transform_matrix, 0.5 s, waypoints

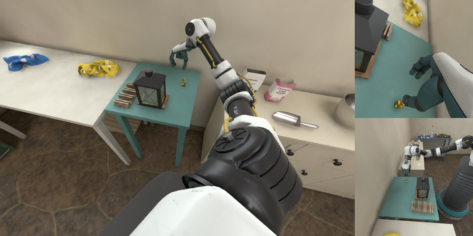R 508 -556 164, -1 0 -100, 97 24 -1, 43, tips 15 18 125, 24 76 125, 6 76 125, -10 40 66, -22 39 60. Base. Head -47 51. Camera 73 -61 581, 38 -45 -81, -72 -69 4
matrix: -0.239 0.971 -0.011 0.508 0.971 0.239 0.003 -0.556 0.006 -0.010 -1.000 0.164; gripper: 0.043; thumb: 0.015 0.018 0.125; index: 0.024 0.076 0.125; middle: 0.006 0.076 0.125; ring: -0.010 0.040 0.066; little: -0.022 0.039 0.060
base: 0.000 0.000 0.000
head: -0.812 0.895

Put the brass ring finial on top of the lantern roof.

matrix: -0.375 0.927 -0.013 0.501 0.927 0.375 0.002 -0.608 0.006 -0.011 -1.000 0.071; gripper: 0.044; thumb: 0.015 0.018 0.124; index: 0.024 0.076 0.126; little: -0.021 0.040 0.059
